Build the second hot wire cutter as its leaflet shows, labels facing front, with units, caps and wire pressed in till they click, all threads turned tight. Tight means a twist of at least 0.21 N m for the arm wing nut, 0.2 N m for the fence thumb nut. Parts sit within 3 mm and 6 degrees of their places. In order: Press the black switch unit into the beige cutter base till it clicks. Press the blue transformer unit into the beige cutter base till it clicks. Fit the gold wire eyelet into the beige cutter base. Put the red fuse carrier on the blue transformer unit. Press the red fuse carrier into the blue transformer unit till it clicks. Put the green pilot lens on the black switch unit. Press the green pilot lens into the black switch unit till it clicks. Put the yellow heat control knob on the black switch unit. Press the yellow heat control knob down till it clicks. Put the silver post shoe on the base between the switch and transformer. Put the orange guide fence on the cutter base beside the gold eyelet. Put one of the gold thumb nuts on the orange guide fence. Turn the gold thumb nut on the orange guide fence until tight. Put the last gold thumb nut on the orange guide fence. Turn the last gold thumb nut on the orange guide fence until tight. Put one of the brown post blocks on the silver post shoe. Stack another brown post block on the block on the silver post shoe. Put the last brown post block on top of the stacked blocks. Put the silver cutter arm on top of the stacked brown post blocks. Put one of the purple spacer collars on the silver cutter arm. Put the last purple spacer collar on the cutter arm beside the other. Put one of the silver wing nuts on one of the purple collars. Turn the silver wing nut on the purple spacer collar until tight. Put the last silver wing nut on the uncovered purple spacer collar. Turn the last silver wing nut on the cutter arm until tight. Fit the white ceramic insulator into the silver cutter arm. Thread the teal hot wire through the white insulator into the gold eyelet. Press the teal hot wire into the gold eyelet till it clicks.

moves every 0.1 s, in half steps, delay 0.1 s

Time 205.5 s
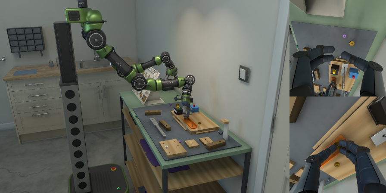C520 R566675641500600498537502593005t500489646i512512647m488511647e487614644 L547649730485599496595515528015t500516630i512485631m488484630e455615735

R496492501500394500500t500500499i500498499m500499499
R496494501498384500500t500499500
R498496500498382500500
R500498500498380500500
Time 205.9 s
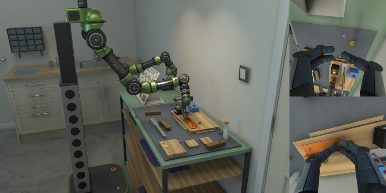C520 R566674641500600499477501597004t500490645i512511647m488510647e478620644 L547649729485599496595515528015t500516630i512485631m488484630e455615735

R500500500500380498500i500499500
R498500502500380498500
R498498502500380498500
R498498502500386498500
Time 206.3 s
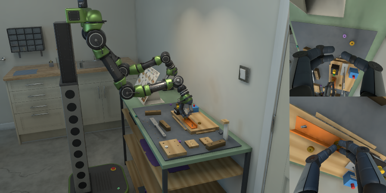C520 R567675641500600499418501558004t500489645i512510647m488510647e467627640 L547649730485599496595515528015t500516630i512485631m488484630e455615735

R500508500500420498500
R498518500502466498500
R498518498502528498500
R496510499502576500500
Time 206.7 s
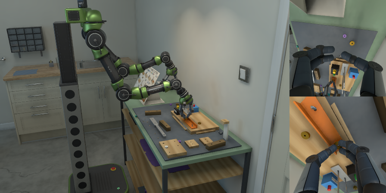C520 R567676641502600499402502520003t500489645i512510646m488510646e463629638 L547649729485599496595515528015t500516630i512485631m488484630e455615735

R496510499500608500500
R496508499500620500500
R496508499498622500500i500503501m500501501
R496508499498624500500
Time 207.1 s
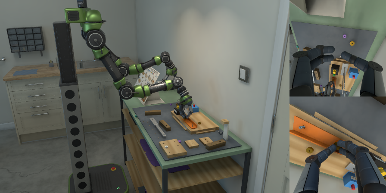C520 R566676641501600500430501572003t500488646i512508646m488509646e467627640 L547649730485599496595515528015t500516630i512485631m488484630e456615735

R496508499498624500500i500504502
R496508499498624500500m500502502
R494508499498622502500i500505502
R493504497498616502500t500502499
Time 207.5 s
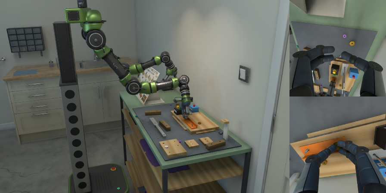C520 R566676641501600499496501600003t500488646i512508645m488509646e478620644 L547649730485599496595515528015t500516630i512485631m488484630e456615735

R493496497496584503500i500506502
R492486497i500506502
R494486499t500502500i500505503m500502502
Rt500500501i500501501m500501501
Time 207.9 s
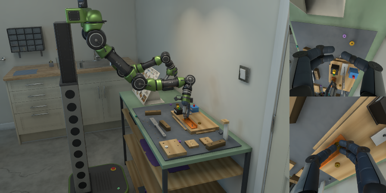C520 R566675641499600498539502592005t500489645i512512647m488511647e487613644 L547649730485599496595515528015t500516630i512485631m488484630e456615735

R496492501500502500500i500498499m500499499
Rt500499500i500496498
hold
R498498500500494500500
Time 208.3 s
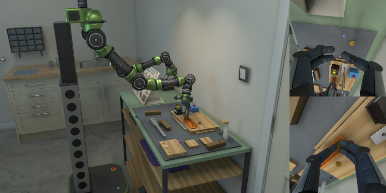C520 R566674641499600498540502592005t500489646i512511647m488510647e488613644 L547649729485599496595515528015t500516630i512485631m488484630e455615735

R500498498500460500500
R500500498500420500500
R500500498500392500500
R498498500500382498500
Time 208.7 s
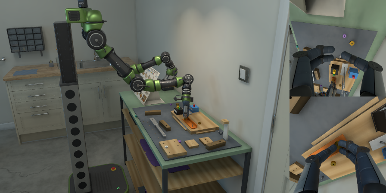C520 R566675640499600499513501599004t500489645i512510647m488510647e484616644 L547649729485599496595515528015t500516630i512485631m488484630e455615735

R498496500500380498500
R498498502500380498500
R500498502500380498500
R500498502500380498500
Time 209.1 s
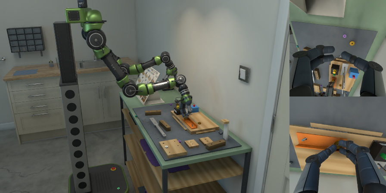C520 R566675641500600499444501583004t500489645i512510647m488510647e472624642 L547649730485599496595515528015t500516630i512485631m488484630e455615735

R498498500500380498500
R498500500500388498500
R498510500500422498500
R498518500500466498500
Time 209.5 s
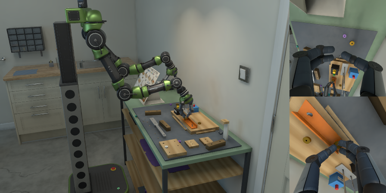C520 R567675641501600499404501528004t500489645i512510647m488510647e464628638 L547649729485599496595515528015t500516630i512485631m488484630e455615735

R498516500500526498500
R496510501502576500500
R498510500500608500500
R498510498500620500500i500501501
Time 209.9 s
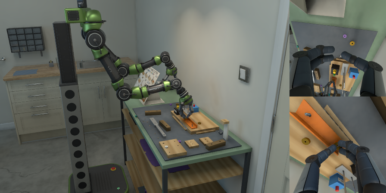C520 R566676641501600500410501543004t500488646i512509646m488509646e464628638 L547649730485599496595515528015t500516630i512485631m488484630e456615735

R498508498498622500500
R498508498498624498500t500501500i500502502m500501502
R498508498498624500500
R498508498498624500500i500503502
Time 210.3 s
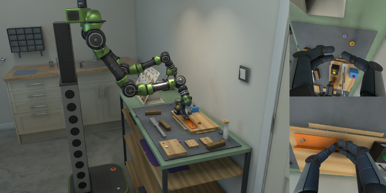C520 R566676641501600499460501592004t500488646i512508646m488509646e472624642 L547649730485599496595515528015t500516630i512485631m488484630e456615735

R496510499498624500500
R495508497496616501500i500504502m500502502
R495498497496582503500t500502499
R495488495498538502500i500505502m500503502
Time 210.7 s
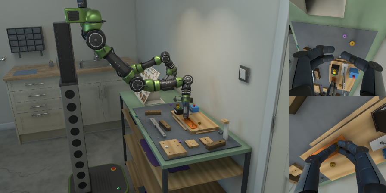C520 R566676641500600499529501596003t500488646i512508646m488509646e485616644 L547649730485599496595515528015t500516630i512485631m488484630e456615735

R497488496498476502500i500505502
R497490496498428500500i500503501
R496492501498396500500t500499500i500499499m500500499
R496494501500384498500i500498499m500499499
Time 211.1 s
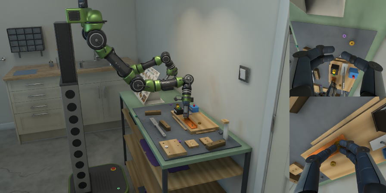C520 R566675640499600499513501599005t500490645i512513648m488511648e485616644 L547649729485599496595515528015t500516630i512485631m488484630e455615735

R498496502500380498500
R500498500500380498500
R500498500498380498500i500499500
R500498500498380498500
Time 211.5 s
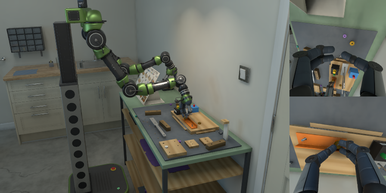C520 R567675641500600499444501583005t500489645i512511647m488510647e472624642 L547649730485599496595515528015t500516630i512485631m488484630e455615735

R498498502500380498500
R498500502500386498500
R498508500500420498500
R498518500502466498500
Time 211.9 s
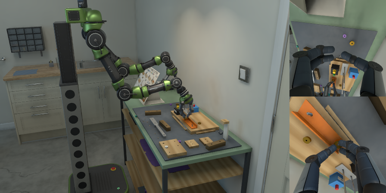C520 R567675641501600499404501527005t500489645i512510647m488510647e464628638 L547649729485599496595515528015t500516630i512485631m488484630e455615735

R498516500502528500500
R496512501502576500500
R496510501500606500500
R498510500500620500500
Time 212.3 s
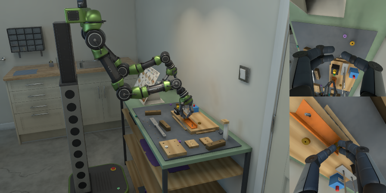C520 R566676641501600500410501543004t500488645i512508646m488509646e464628638 L547649729485599496595515528015t500516630i512485631m488484630e456615735

R498510498498624500500t500501500i500502501
R498508498498624500500i500503501
R498508498498624500500
R497508496498624500500
